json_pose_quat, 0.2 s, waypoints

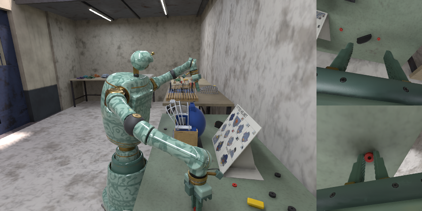R 610 -488 774, 1 0 -100, 70 -71 0, 18. L 462 361 1083, 25 5 -97, -26 97 -1, 63. Base. Camera 689 -1061 1327, -36 90 -26, 93 37 -2
{"right": {"position": [0.610, -0.488, 0.774], "rotation": [0.001, 0.925, 0.380, 0.003], "gripper": 0.018}, "left": {"position": [0.462, 0.361, 1.083], "rotation": [0.131, -0.129, 0.983, 0.010], "gripper": 0.063}, "base": [0.000, 0.000, 0.000]}

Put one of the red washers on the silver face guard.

{"right": {"position": [0.609, -0.487, 0.794], "rotation": [0.001, 0.923, 0.384, 0.002], "gripper": 0.000}, "left": {"position": [0.461, 0.361, 1.100]}}
